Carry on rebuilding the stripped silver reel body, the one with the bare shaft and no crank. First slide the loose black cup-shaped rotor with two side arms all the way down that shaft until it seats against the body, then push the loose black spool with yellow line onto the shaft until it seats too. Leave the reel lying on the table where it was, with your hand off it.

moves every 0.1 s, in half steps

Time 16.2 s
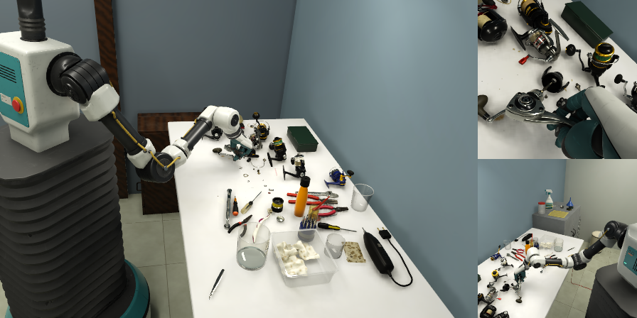C532 R510704589481598504584514552000t517562614i524560625m505543618r490543556l478542551e443673518

hold
hold
R504502499500494500500
R512506499500490503500
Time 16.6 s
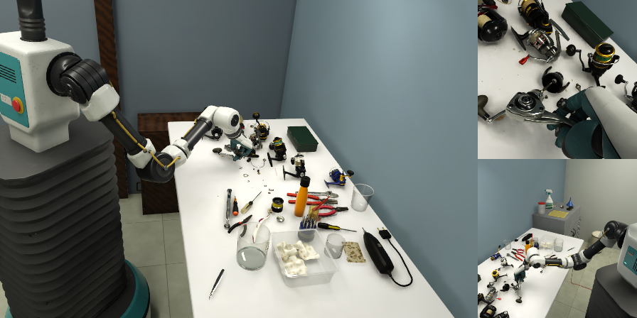C532 R510704589481598504584514553000t517562614i524560625m505543618r490543556l478542551e443673519

R518506501
R518504504
R515500506501500502500
R511498504
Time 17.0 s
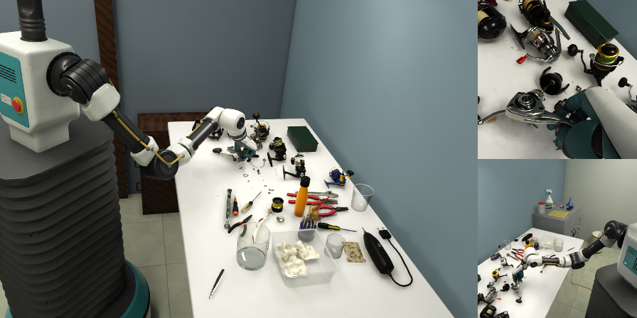C532 R514706590479598503582516556000t517562614i524560625m505543618r490543556l478542551e446671521

R510498503
R510500503
R511500504
R512500506
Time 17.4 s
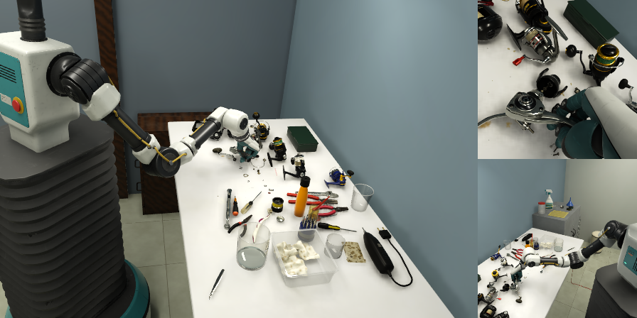C532 R516707590479598503582516556000t517563614i524560625m505543618r490543556l478542551e447670522

R515500506
R514500505500500497500
R505494504504500492500
R498488501506500485500
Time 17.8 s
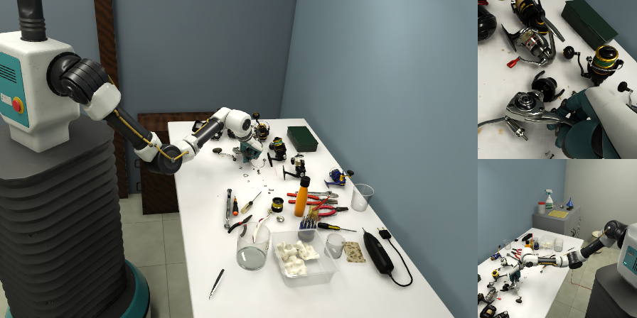C532 R519707591480598504582514556000t517563614i524560625m505543618r490543556l478542551e448669524

R493484498511500474500
R492484496514500465500
R490482497514500462500
R490480497514500462500
